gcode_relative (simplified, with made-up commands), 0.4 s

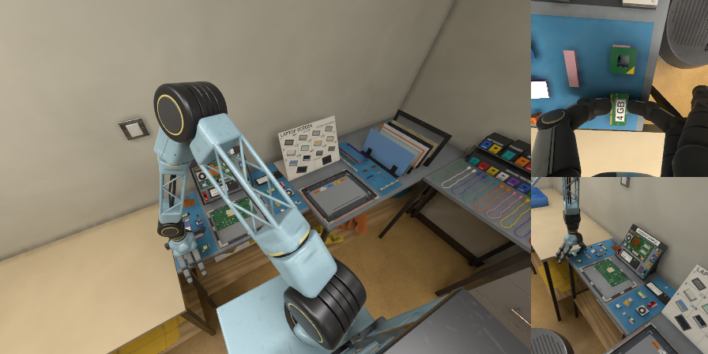R 512 305 13, 0 0 -100, -100 -5 0, 22, tips 0 -24 158, 30 120 161, 0 22 160, -30 120 161. Base. Camera 12 168 934, 62 -30 -72, -44 -90 0

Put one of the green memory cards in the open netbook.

G91 G1 X0.1 Y0.2 Z2.8 A0.0 B0.0 C0.0 S19.5
M100 (index) 0.0 0.0 -0.1
M100 (ring) 0.0 -5.7 3.7
